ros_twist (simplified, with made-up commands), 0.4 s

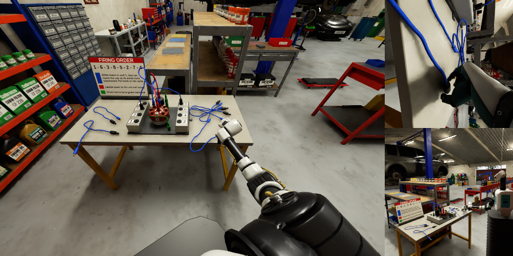R 515 -581 20, 6 -62 -78, 100 10 0, 23, tips 15 20 124, 15 73 126, 6 43 74, -10 40 66, -22 39 59. Base. Head -30 42. Camera 76 -47 652, 62 -37 -69, -50 -87 1

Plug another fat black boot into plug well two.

twist: {linear: {x: 0.000, y: 0.000, z: 0.000}, angular: {x: 0.00, y: 0.00, z: 0.00}}
gripper: {position: 0.014}
thumb: {thumb_x: 0.000, thumb_y: 0.016, thumb_z: -0.001}
index: {index_x: 0.000, index_y: -0.020, index_z: 0.000}
middle: {middle_x: 0.000, middle_y: 0.000, middle_z: 0.000}
ring: {ring_x: 0.000, ring_y: 0.000, ring_z: 0.000}
little: {little_x: 0.000, little_y: 0.000, little_z: 0.000}
cmd_vel: {linear: {x: 0.000, y: 0.000}, angular: {z: 0.000}}
head: {pan: 0.00, tilt: 0.00}
